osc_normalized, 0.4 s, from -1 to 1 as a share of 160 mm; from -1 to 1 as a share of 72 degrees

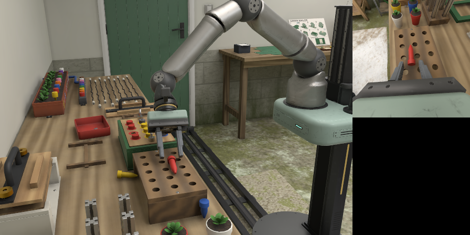R 656 284 94, 9 70 -71, 100 -9 3, 40. Camera 849 1090 486, -24 -91 -33, -96 26 -3

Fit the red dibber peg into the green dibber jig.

[0.006, -0.011, -0.005, 0.098, 0.008, -0.005, 0.27]
